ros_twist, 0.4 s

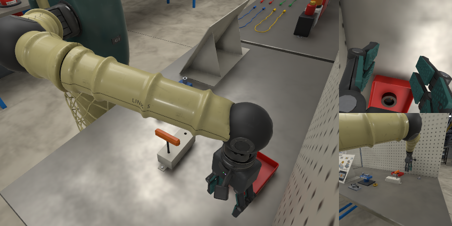R 955 -399 950, 0 1 -100, -97 25 0, 63. Base. Camera 1014 -678 1458, -46 58 -67, 82 57 -6

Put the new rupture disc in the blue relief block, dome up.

twist: {linear: {x: -0.020, y: -0.247, z: -0.056}, angular: {x: -0.01, y: -0.01, z: -0.05}}
gripper: {position: 0.064}
cmd_vel: {linear: {x: 0.000, y: 0.000}, angular: {z: 0.000}}
